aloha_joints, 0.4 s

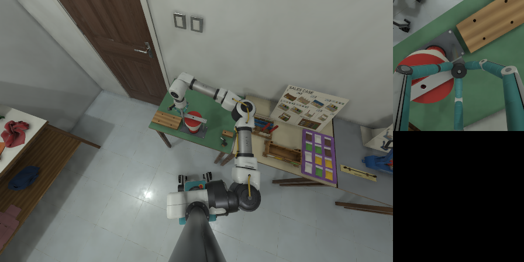R joints 100 15 -89 75 -90 90 -126, 604 51 238, 11 2 -99, 99 10 11, 25, tips 0 -18 199, 16 10 199, -16 10 199. Torso joints 316. Base. Camera 90 -11 1077, 39 -3 -92, -9 -100 0
[1.745, 0.270, -1.558, 1.305, -1.572, 1.568, -2.206, 0.14, 0.000, -0.018, 0.199, 0.016, 0.010, 0.199, -0.016, 0.010, 0.199, 0.316, 0.000, 0.000, 0.000]

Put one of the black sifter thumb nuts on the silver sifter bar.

[1.727, 0.215, -1.544, 1.153, -1.510, 1.652, -2.902, 0.17, 0.000, -0.020, 0.199, 0.019, 0.012, 0.199, -0.019, 0.011, 0.199, 0.316, 0.000, 0.000, 0.000]
